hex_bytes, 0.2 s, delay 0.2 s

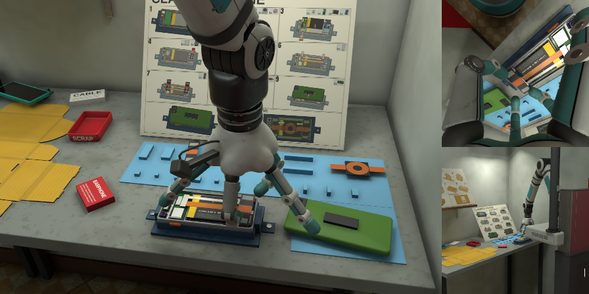R 16 430 466, 1 100 0, 29 0 96, 50, tips 0 -33 134, 113 -37 129, 19 27 134, -19 27 134, -111 -36 131. Base. Camera 485, -2 57 82, 100 4 0

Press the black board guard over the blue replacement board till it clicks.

7FC9237E97FD80A7FFAE7800800800800800800800800800800800800800800800800800800
